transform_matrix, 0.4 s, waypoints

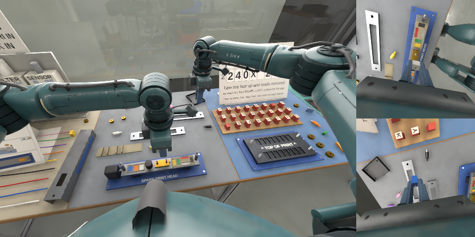R 584 -168 934, 0 0 -100, -100 -1 0, 14. L 349 2 934, 0 1 -100, -100 0 0, 19. Base. Head -8 45. Camera 110 -11 1303, 70 -10 -71, -14 -99 0
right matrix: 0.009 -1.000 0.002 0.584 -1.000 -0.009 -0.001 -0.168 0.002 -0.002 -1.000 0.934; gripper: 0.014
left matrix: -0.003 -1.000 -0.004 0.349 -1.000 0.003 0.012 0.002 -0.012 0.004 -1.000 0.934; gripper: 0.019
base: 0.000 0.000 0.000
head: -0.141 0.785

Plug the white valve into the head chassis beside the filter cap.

right matrix: 0.010 -1.000 0.003 0.584 -1.000 -0.010 0.001 -0.168 -0.001 -0.003 -1.000 0.934; gripper: 0.000
left matrix: -0.003 -1.000 -0.003 0.349 -1.000 0.003 0.012 0.002 -0.012 0.003 -1.000 0.934; gripper: 0.000
base: 0.000 0.006 0.000
